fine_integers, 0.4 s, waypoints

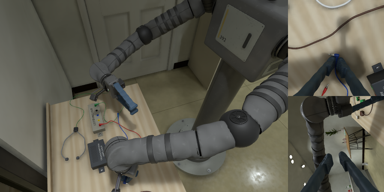R 579 35 210, -20 98 -1, -6 -2 -100, 16. L 694 197 12, 0 0 -100, 71 -70 0, 4. Camera 723 413 784, -28 -56 -78, -89 45 0
57931,3527,20993,-15785,-1133,2069,1600,69375,19743,1234,28974,12078,-11,359

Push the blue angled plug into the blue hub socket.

58038,3922,20865,-15784,-1130,2074,1600,69323,19737,3044,29177,11543,-18,54
